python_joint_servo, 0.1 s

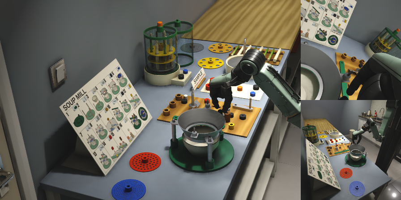R joints -15 2 136 -25 -105 25, 508 38 160, 3 -3 -100, 91 -42 4, 10, tips 19 34 149, 21 74 150, 8 54 78, -14 50 70. Torso joints 707. Base. Camera -66 1457 1059, 46 -74 -49, -87 -50 -6
arm.servo_j([-0.256, 0.042, 2.369, -0.443, -1.826, 0.445])
arm.gripper.move(0.010)
arm.move_thumb(0.019, 0.034, 0.149)
arm.move_index(0.021, 0.074, 0.150)
arm.move_middle(0.008, 0.054, 0.078)
arm.move_ring(-0.014, 0.050, 0.070)
torso.move(0.707)
base.move(0.000, 0.000, 0.000)

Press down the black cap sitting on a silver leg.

arm.servo_j([-0.260, 0.050, 2.375, -0.450, -1.840, 0.436])
arm.gripper.move(0.011)
arm.move_thumb(0.020, 0.034, 0.149)
arm.move_index(0.021, 0.076, 0.150)
arm.move_middle(0.008, 0.054, 0.081)
arm.move_ring(-0.014, 0.049, 0.074)
